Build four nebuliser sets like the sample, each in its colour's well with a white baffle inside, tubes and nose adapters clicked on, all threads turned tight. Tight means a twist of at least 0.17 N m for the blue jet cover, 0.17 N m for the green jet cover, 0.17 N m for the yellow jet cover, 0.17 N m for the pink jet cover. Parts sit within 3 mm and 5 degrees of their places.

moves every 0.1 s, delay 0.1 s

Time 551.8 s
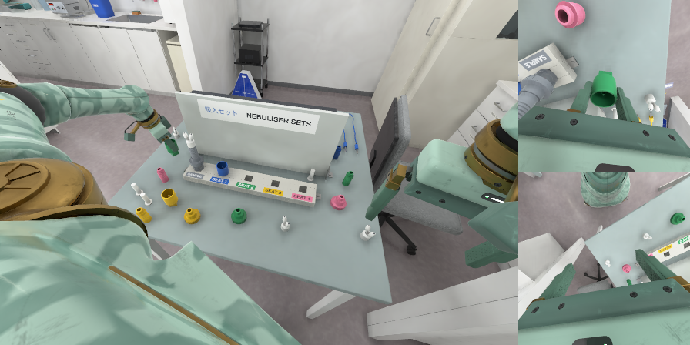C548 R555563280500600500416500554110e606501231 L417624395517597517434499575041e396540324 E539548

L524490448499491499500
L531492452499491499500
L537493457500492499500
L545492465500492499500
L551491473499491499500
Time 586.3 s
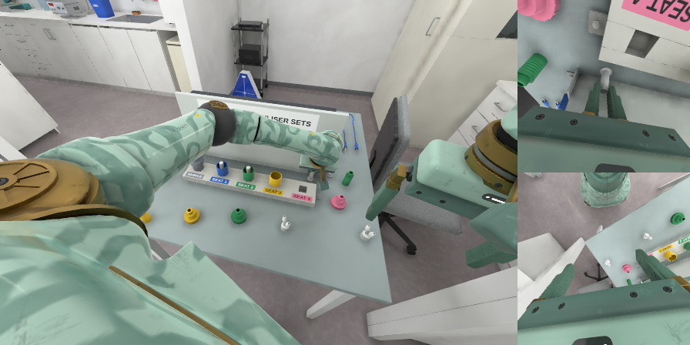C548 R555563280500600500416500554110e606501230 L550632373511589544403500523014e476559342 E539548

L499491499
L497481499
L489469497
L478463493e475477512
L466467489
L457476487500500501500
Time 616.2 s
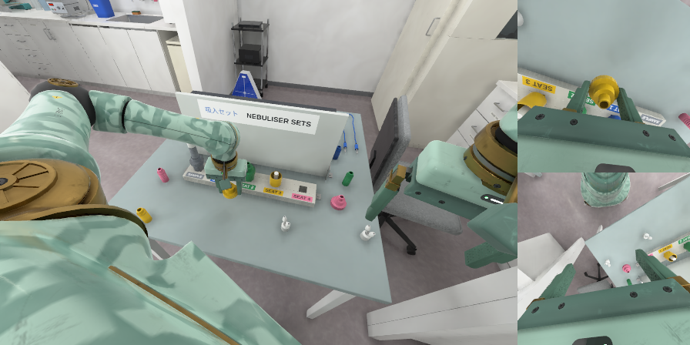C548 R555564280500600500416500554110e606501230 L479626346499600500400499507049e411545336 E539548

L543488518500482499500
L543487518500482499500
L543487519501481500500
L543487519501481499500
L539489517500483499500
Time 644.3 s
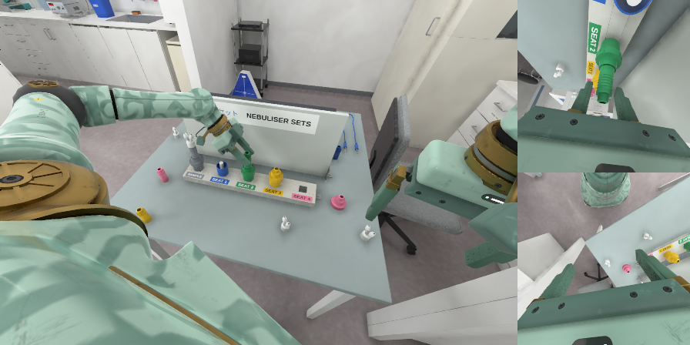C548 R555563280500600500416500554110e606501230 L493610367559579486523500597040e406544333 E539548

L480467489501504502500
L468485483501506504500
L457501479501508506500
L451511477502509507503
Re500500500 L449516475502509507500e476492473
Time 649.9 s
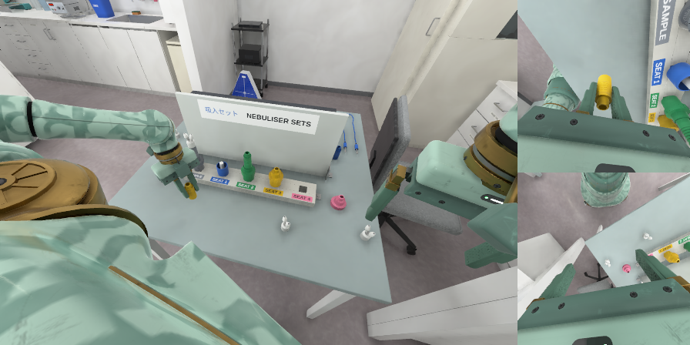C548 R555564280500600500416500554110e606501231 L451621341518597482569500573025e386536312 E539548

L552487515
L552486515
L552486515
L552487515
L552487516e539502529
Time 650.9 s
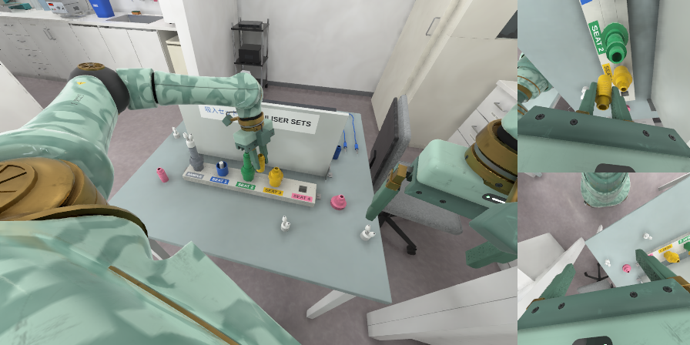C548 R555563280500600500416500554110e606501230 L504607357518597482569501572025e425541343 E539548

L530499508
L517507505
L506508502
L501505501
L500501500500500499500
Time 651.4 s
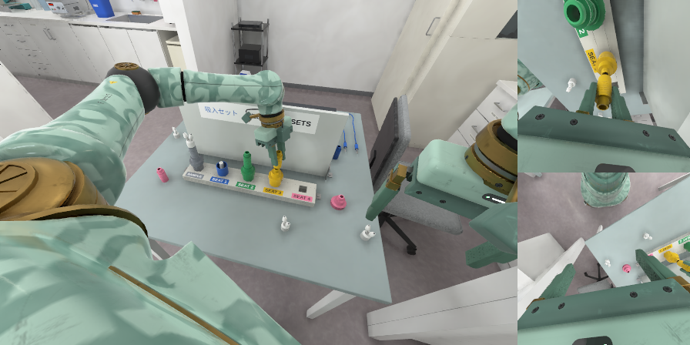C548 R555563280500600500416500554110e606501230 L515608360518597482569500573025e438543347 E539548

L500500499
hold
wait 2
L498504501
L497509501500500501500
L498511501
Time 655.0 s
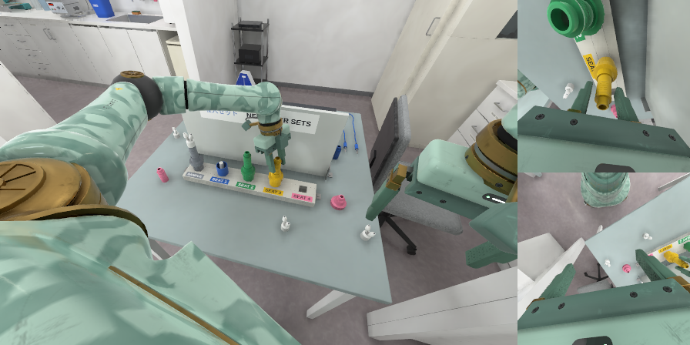C548 R555563280500600500416500554110e606501230 L515615361519597482569500573040e438546347 E539548

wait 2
L499489500
L499478499
L500465496e497481501
L501461492501501501500
L502474481502505503500
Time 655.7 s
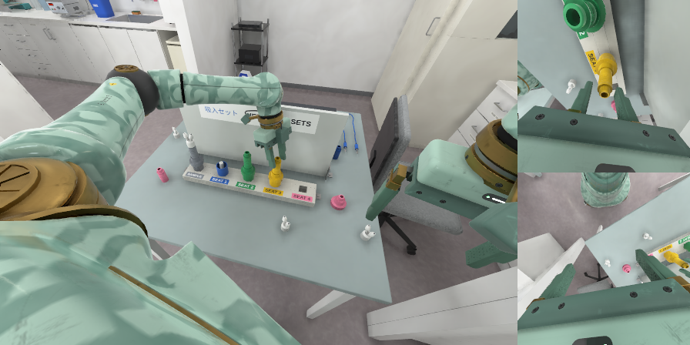C548 R555563280500600500416500554110e606501230 L515607360519597482569500573040e437542347 E539548

L504495469504508505504
L506515460506510506500
L506525456506511506500
L506530454506512505500
L506530454507512505503
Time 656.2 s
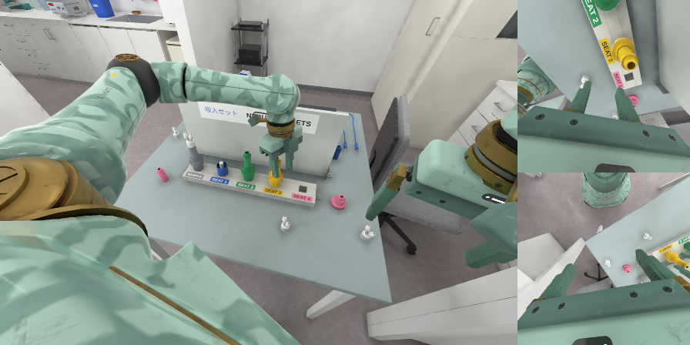C548 R555563280500600500416500554110e606501230 L517606344509599488578500562044e441540348 E539548

L507529454508512505500
L506528458507510504500
L504527470505507502500
L502524483502504501500
L501515494
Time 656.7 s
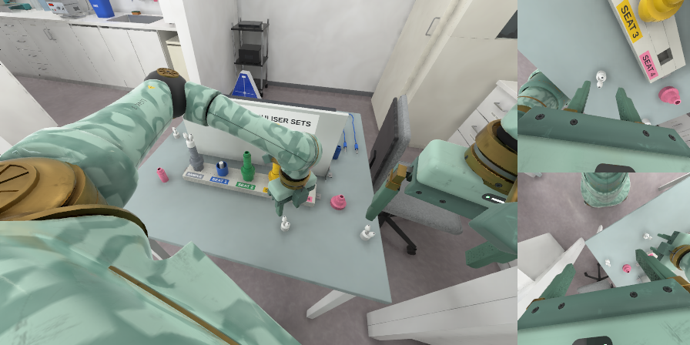C548 R555563280500600500416500554110e606501231 L520621323500600500588500547047e454546348 E539548

L500506499500501500500
L500501500
hold
L500500500
L499500500
hold
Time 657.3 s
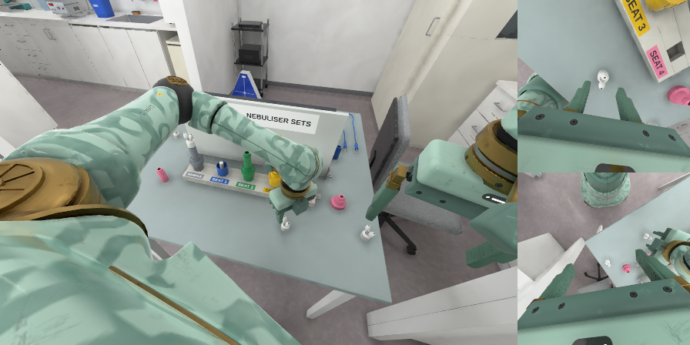C548 R555563280500600500416500554110e606501230 L520625322500600500589500545047e456549348 E539548

hold
hold
L499508499
L499519499500500500494
L499530499
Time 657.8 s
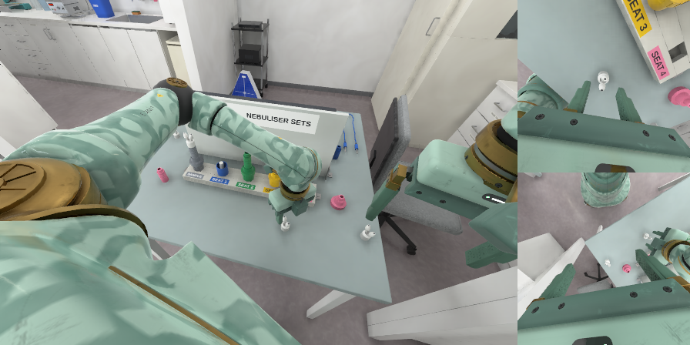C548 R555563280500600500416500554110e606501230 L520627322500600500589500545046e456550347 E539548

L499535499
L499530499
L500520500
L500509500
L500503500
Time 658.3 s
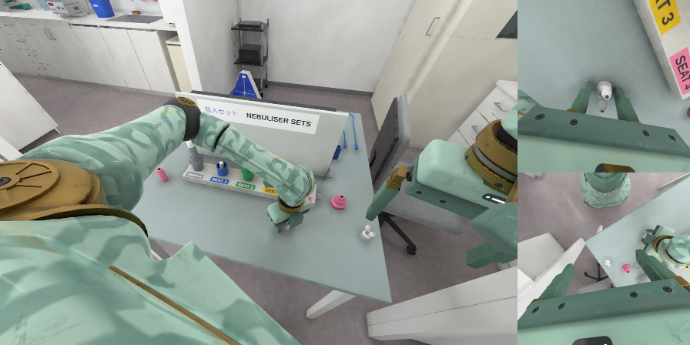C548 R555563280500600500416500554110e606501230 L520641322500600500589500545041e457559345 E539548

hold
L500500500500500500475
hold
hold
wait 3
L499490500
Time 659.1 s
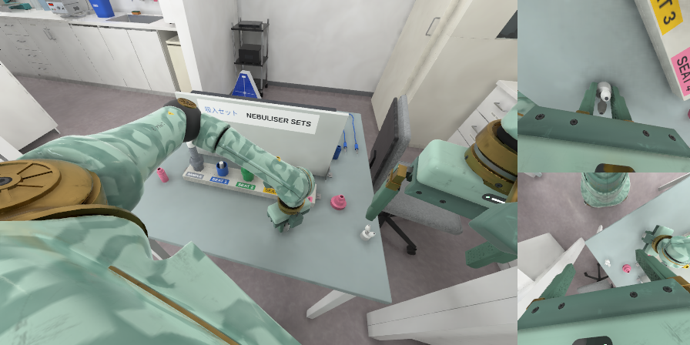C548 R555563280500600500416500554110e606501230 L520642322500600500589500545025e457559345 E539548

L498479502500498500500
L493470511500493500500
L486466520500488500500
L481466528500485500500
L478467532500483500500
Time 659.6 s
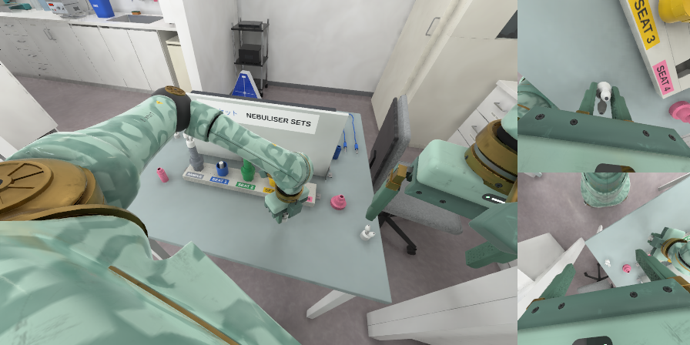C548 R555563280500600500416500554110e606501230 L517631326500600500585500553025e452552347 E539548

L477467534500481501500
L477467534500481501500
L478468533500481500500
L478468534500481500500
L477468534500481500500
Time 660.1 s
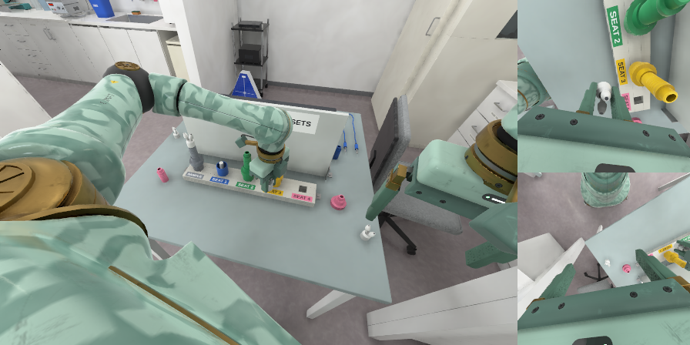C548 R555563280500600500416500554110e606501230 L506614343500600500563500577025e436541347 E539548

L477467534500481500500
L478468533500481500500
L479470532500482501500
L481479527500485501500
L485490521500488500500e493494497
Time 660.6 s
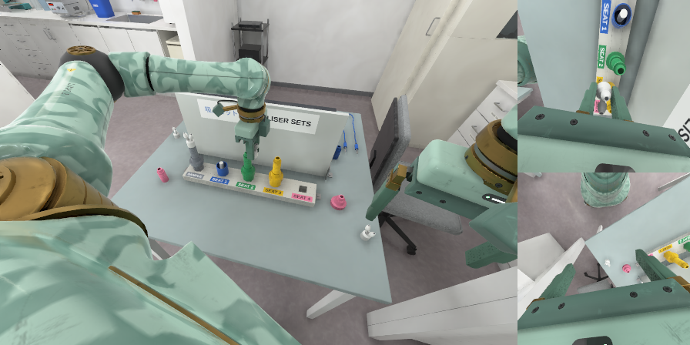C548 R555563280500600500416500554110e606501230 L494598361500600500533500594025e425534343 E539548

L491506513501493500500e498498499
L496516506501497500500e500504500
L499515502
L500507500
L500502500500500500500
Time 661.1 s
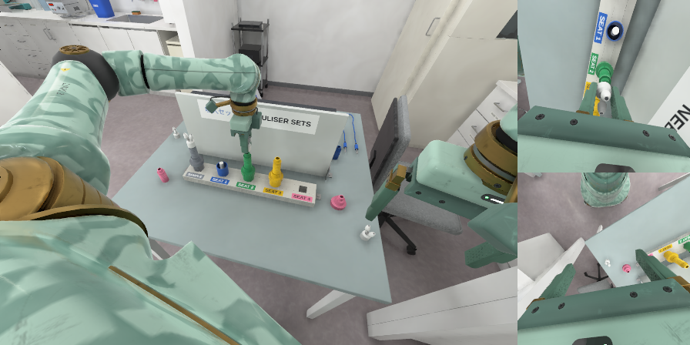C548 R555564280500600500416500554110e606501230 L490600367500600500522500598025e423535343 E539548

hold
hold
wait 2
L499504500
L499509501500499501500
L500511501
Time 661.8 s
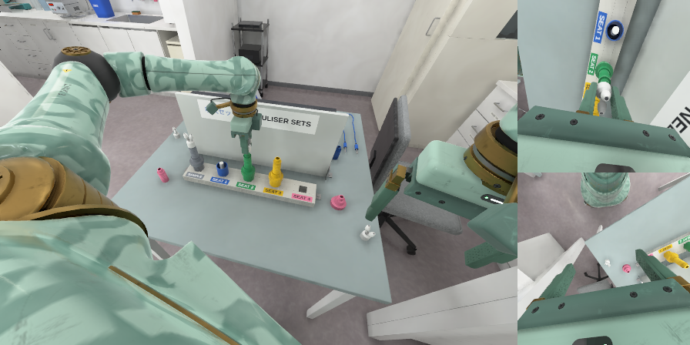C548 R555564280500600500416500554110e606501231 L490602368500600500522500598025e423535343 E539548

L501509500
L500506499
hold
hold
hold
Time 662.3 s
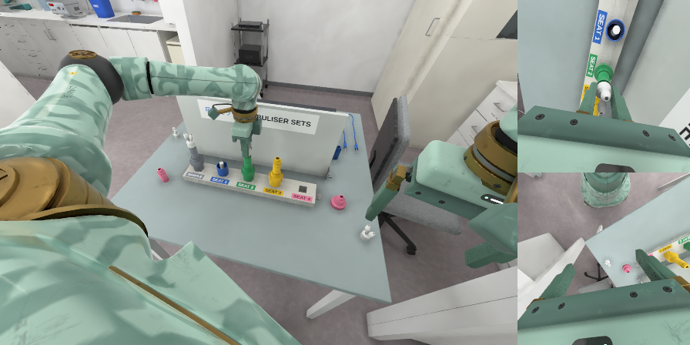C548 R555564281500600500416500554110e606501231 L490605368499600501521500598025e424536343 E539548

L499507500
L499512500
L499515499
L499518499
L499518499
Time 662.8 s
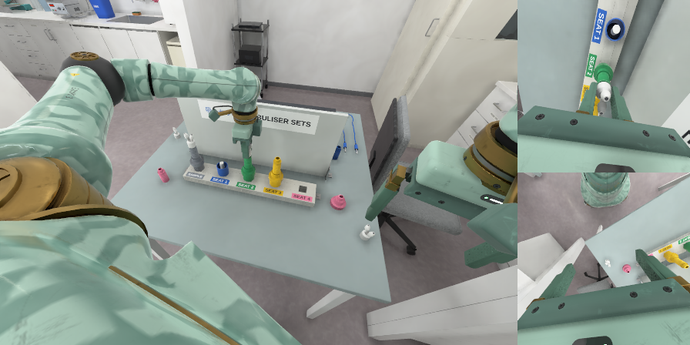C548 R555564281500600500416500554110e606501231 L490607369500600501521499598025e424537344 E539548

hold
L499509499
L499504499
L499499499
L499495499
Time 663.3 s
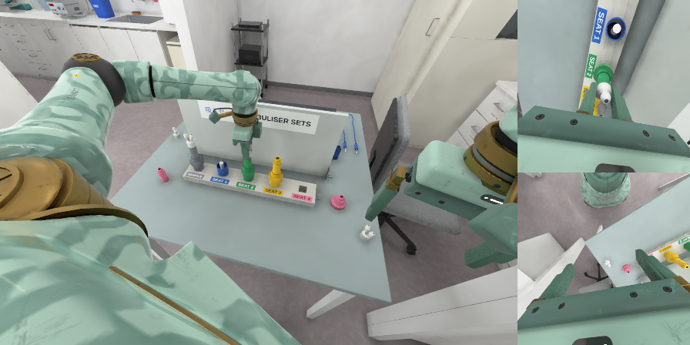C548 R555564280500600500416500554110e606501231 L490608368500600501521499598025e424538344 E539548

L499494499
L499495499
L499497500
hold
hold
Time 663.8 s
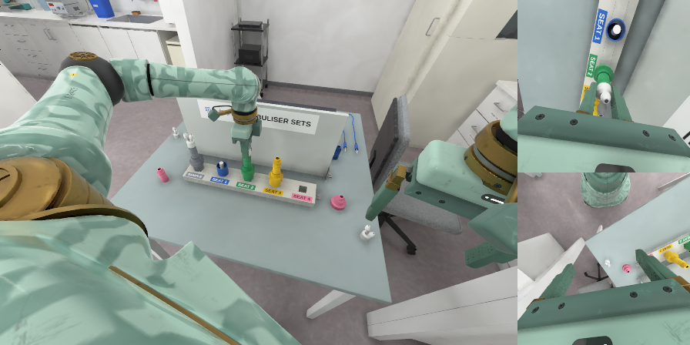C548 R555564280500600500416500554110e606501230 L490606368500600500521500598025e424537343 E539548

L500499499
hold
hold
hold
L499502500
L499505500
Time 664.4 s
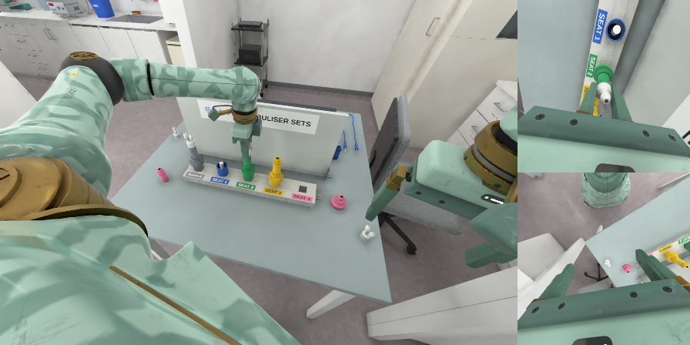C548 R555564280500600500416500554110e606501230 L490606368499600500521500598025e424537343 E539548

L500505500
L500502500500500500517
L500500500
hold
hold
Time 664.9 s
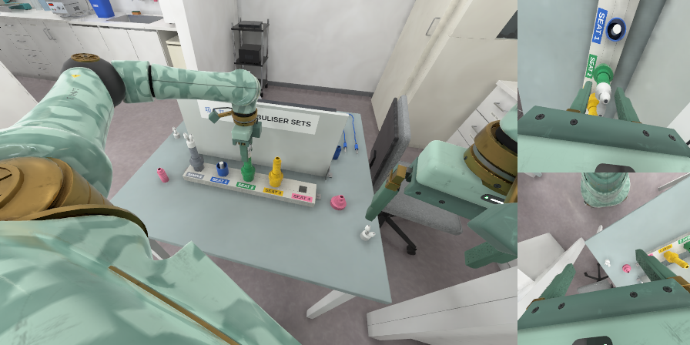C548 R555564280500600500416500554110e606501230 L490608368500600500521500598042e424538343 E539548

hold
hold
hold
hold
hold
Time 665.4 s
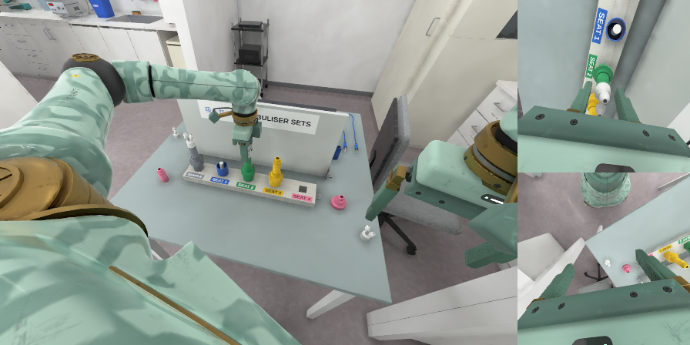C548 R555564280500600500416500554110e606501230 L490608368500600500521500598042e424538343 E539548

L500489499
L500476499
L502461498
L506454496500501500500
L518465489500504500500
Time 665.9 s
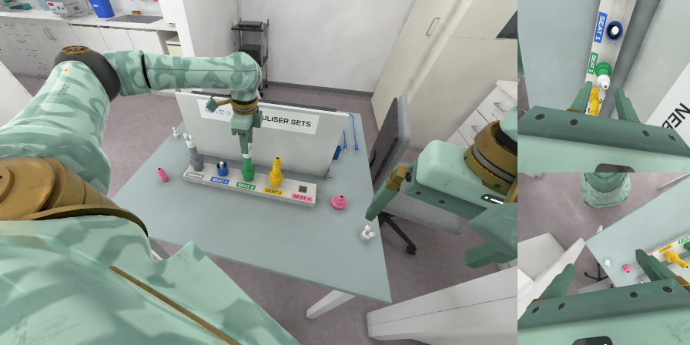C548 R555564280500600500416500554110e606501230 L491596368500600500521500598042e424535343 E539548

L531484481500508501500
L542502475500510501500e533493510
L548513472500511500503
L549518471500511500500
L548519471500511499500
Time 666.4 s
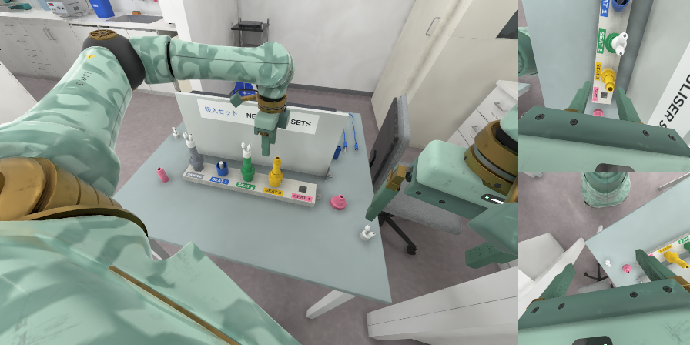C548 R555563280500600500416500554110e606501230 L509593357499600500536500593045e436530347 E539548

L548518471500510499500
L549518471500511499500
L549518471499511500500
L549519471500511500500
L549519471500511499500
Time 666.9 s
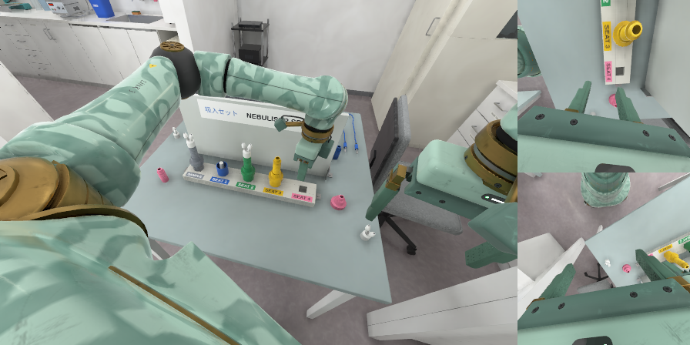C548 R555563280500600500416500554110e606501230 L534603342499600500553501585045e461535348 E539548

L549519471500511499500
L548518471500511499500
L548518471500511499503
L548518471500511499500
L548519471500511499500
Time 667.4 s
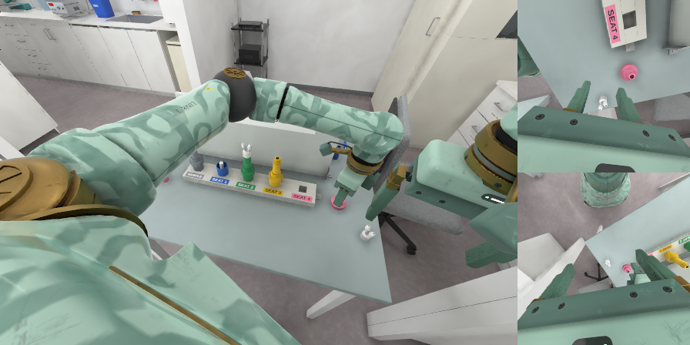C548 R555563280500600500416500554110e606501230 L559613327499600500569501572048e488542340 E539548

L547518473500510499500
L543518475500509499500
L530519482500507499500
L517520490501504499500
L507515497
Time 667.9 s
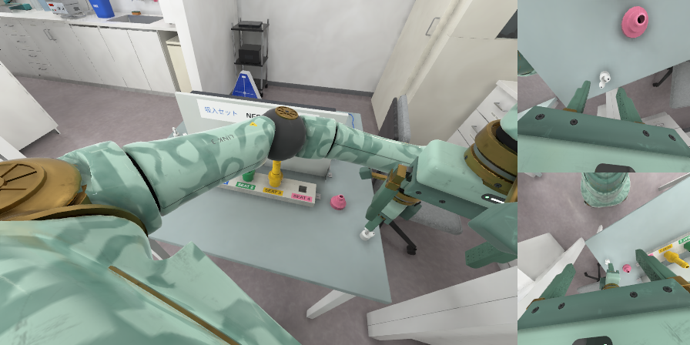C548 R555563280500600500416500554110e606501231 L579622315499600500580501561048e509551323 E539548

L502507499500501499500
L500501500
hold
L500500500
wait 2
L499500500
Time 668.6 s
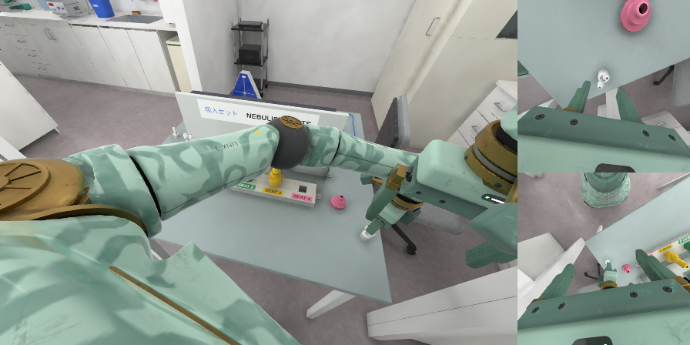C548 R555563280500600500416500554110e606501230 L581625315500600500580500560048e511554320 E539548

hold
hold
L499508500
L498518500500500500493
L498530500
L499535500501500500494e504517488
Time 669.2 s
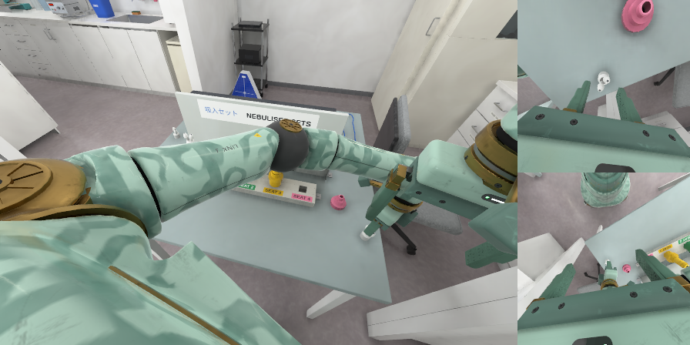C548 R555563280500600500416500554110e606501230 L580629315500600500580500560046e511556319 E539548

L500530500e504514488
L500519500e503509491
L500509500
hold
hold
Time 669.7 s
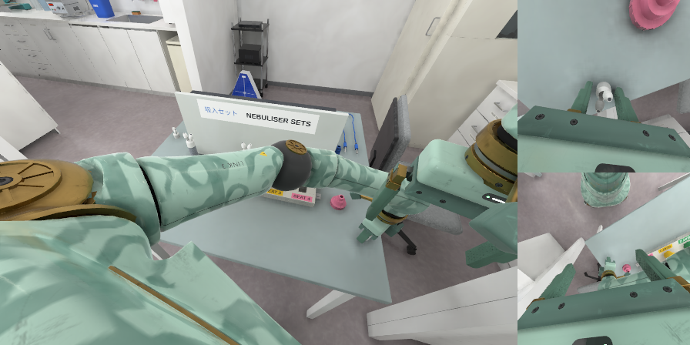C548 R555563280500600500416500554110e606501230 L580642315500600500580500560040e512563314 E539548

L500499500500500500476
hold
hold
hold
hold
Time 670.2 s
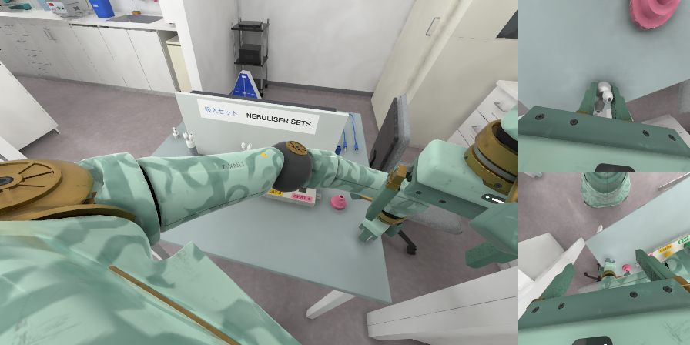C548 R555563280500600500416500554110e606501230 L580642315500600500580500560025e512563313 E539548

hold
L498490500500499500500
L496480502500498500500
L486473510500494500500
L475473518499489500500
L465474524499484500500
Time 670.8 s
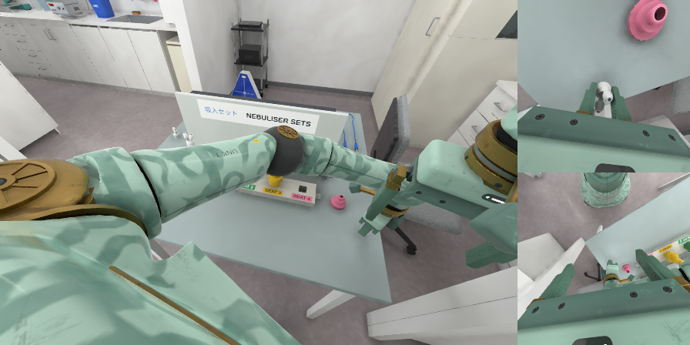C548 R555563280500600500416500554110e606501231 L577634317500600501577499564025e509559320 E539548

L460475527499481500500
L458476529500480500500e460477534
L458476529500481501500e460476529
L457476529499481501500e459478525
L457477530499480501500e458480521
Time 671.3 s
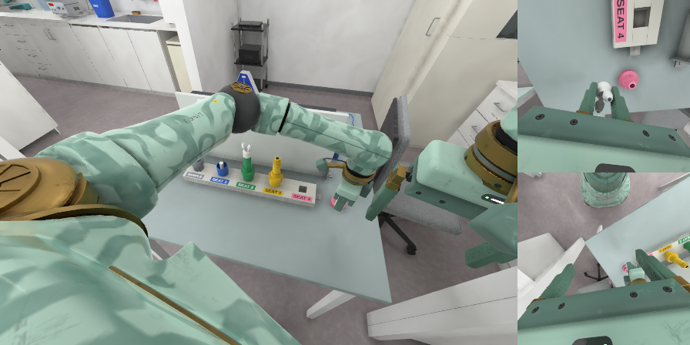C548 R555564280500600500416500554110e606501230 L557621331501600501552499586025e489548338 E539548

L457477530499480500500
L457477529500480500500
L457477529500480501500
L458476529499480501500
L458476529499480501500
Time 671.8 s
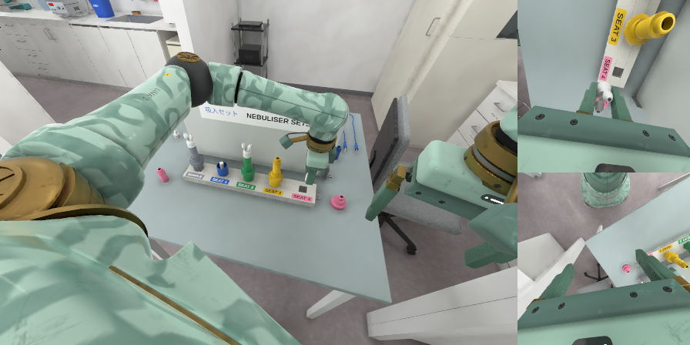C548 R555564280500600500416500554110e606501230 L535609346501600500519500598025e467538347 E539548

L458477529500481500500
L461479527500483500500
L467483523500485501500
L478494515500489501500
L487504509500494501500
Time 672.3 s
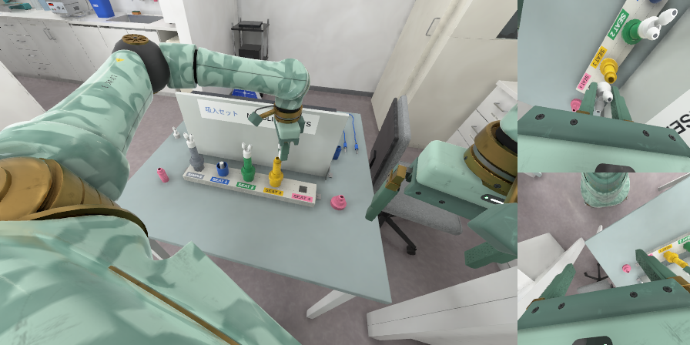C548 R555564280500600500416500554110e606501230 L516599360501600500488500599025e447532348 E539548

L494507504500497500500
L498504502500499500500
hold
L500500499
L500500499
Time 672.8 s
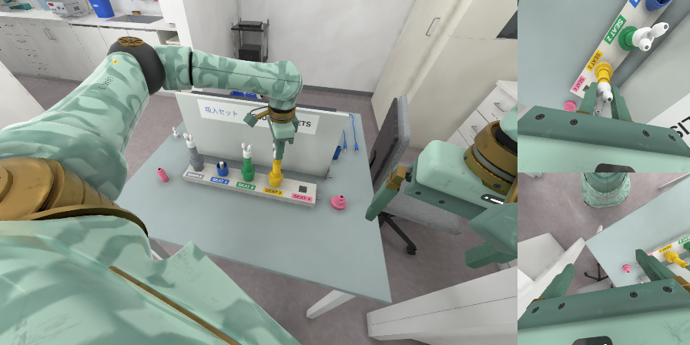C548 R555564280500600500416500554110e606501230 L514601361500600500485500599025e444533348 E539548

hold
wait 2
L500504500
L500508500500500501500
L500510500
L500508500
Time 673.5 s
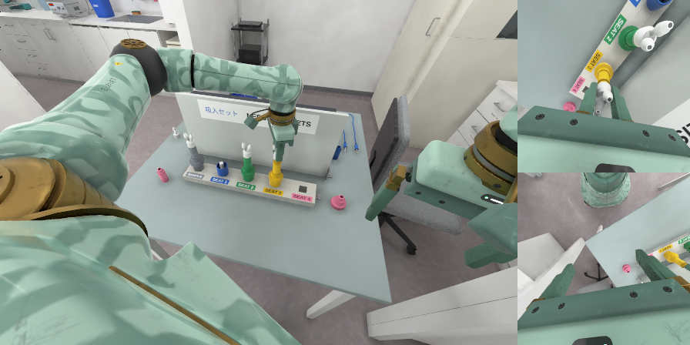C548 R555564280500600500416500554110e606501230 L514604362499600500485500599025e445534348 E539548

L500505500
hold
hold
hold
L500507500
L500512500
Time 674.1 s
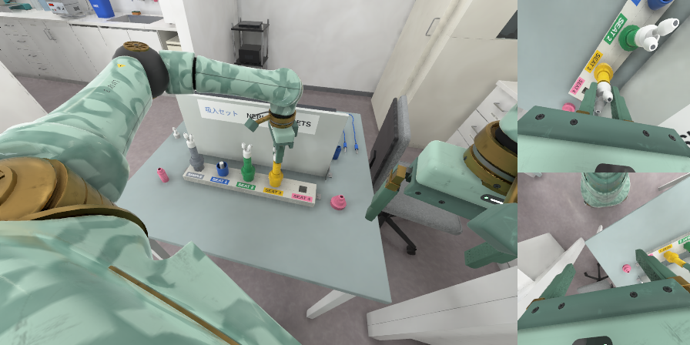C548 R555564280500600500416500554110e606501231 L514605362499600500485500599025e445535348 E539548

L500515499
L499518499
L499516500
hold
L498510500
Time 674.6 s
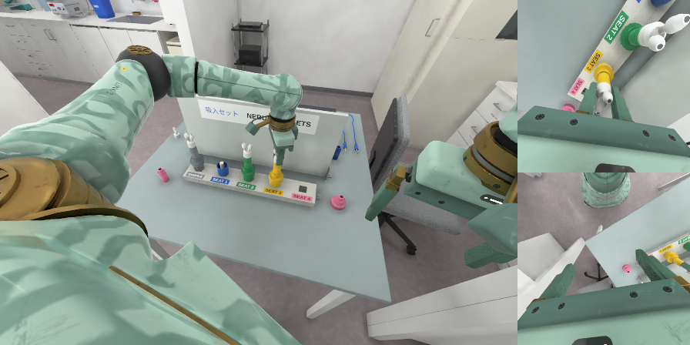C548 R555564281500600500416500554110e606502231 L515608362500600500485500599025e446536349 E539548

L499506500
L499501500
L499497500
L499495500
L499495499
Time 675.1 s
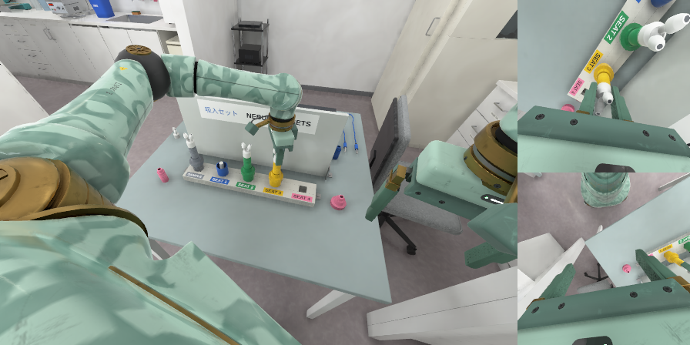C548 R555564280500600500416500554110e606501230 L514607361500600500485500599025e445536348 E539548

L499497499
hold
hold
hold
hold
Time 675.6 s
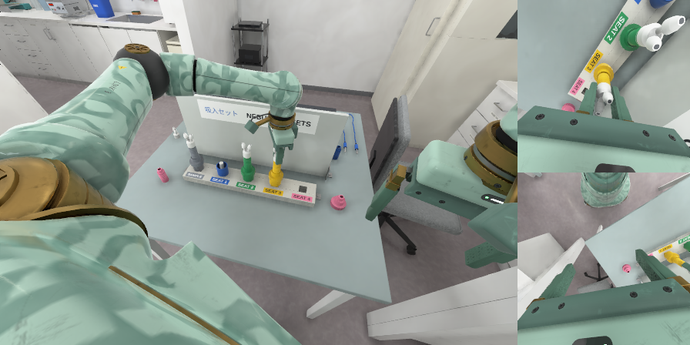C548 R555564280500600500416500554110e606501230 L514606362500600500485500599025e445535348 E539548

L499501500
L499503500
L499504499
L499502499500500500517
hold
hold
